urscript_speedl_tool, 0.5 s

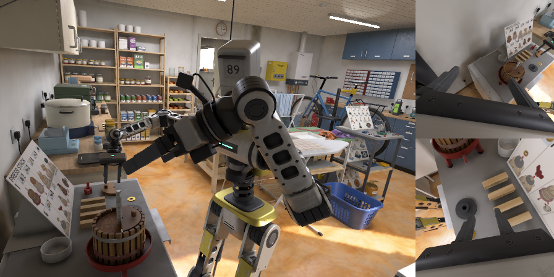R -388 513 1007, 13 80 -58, -97 0 -23, 44. L -90 170 422, -79 59 17, 33 18 93, 110. Base. Camera 601, 2 28 96, 100 -7 0

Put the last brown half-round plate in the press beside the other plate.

speedl(in_tool([-0.212, 0.069, -0.075, -0.10, 0.03, 0.14]), a=5) # right
rq_move(154) # right
speedl(in_tool([0.000, 0.000, 0.000, 0.00, 0.00, 0.00]), a=5) # left
rq_move(0) # left
set_base([0.000, 0.000, 0.000])
